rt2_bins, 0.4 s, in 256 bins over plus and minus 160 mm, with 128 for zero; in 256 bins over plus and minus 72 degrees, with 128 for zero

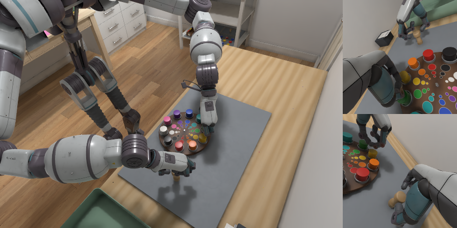R 692 -216 65, 1 0 -100, 82 58 1, 28, tips 25 25 133, 25 92 135, 9 54 92. L 691 24 68, 0 -1 -100, -65 76 -1, 0, tips 24 -48 133, 28 -64 135, 9 -56 79. Base. Camera 930 -486 846, -42 50 -76, 82 56 -8

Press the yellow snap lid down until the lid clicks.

0 128 128 128 128 128 128 195 128 128 128 128 128 128 128 128 128 133 113 111 128 128 128 255 128 128 128 128 128 128 128 128 128 128 128 128
